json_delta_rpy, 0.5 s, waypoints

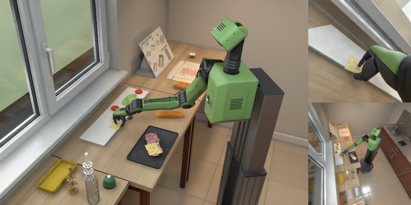R 517 -476 29, 9 -16 -98, 82 -55 16, 15, tips 15 24 125, 15 63 126, 6 44 74, -10 40 66. Base. Camera 606 1194 1281, -15 -82 -55, -99 17 2

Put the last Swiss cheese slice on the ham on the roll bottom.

{"arm": {"position": {"x": 0.6, "y": 0.7, "z": -1.5}, "rotation": {"roll": -1.4, "pitch": 13.6, "yaw": -0.7}, "grip": 0.00, "thumb": {"thumb_x": 0.1, "thumb_y": 11.4, "thumb_z": 0.1}, "index": {"index_x": 1.7, "index_y": -13.1, "index_z": -0.7}, "middle": {"middle_x": 0.0, "middle_y": 0.0, "middle_z": -0.6}, "ring": {"ring_x": 0.0, "ring_y": 0.1, "ring_z": -0.6}}, "base": {"forward": -0.1, "left": 0.0, "turn_left": 0.1}}
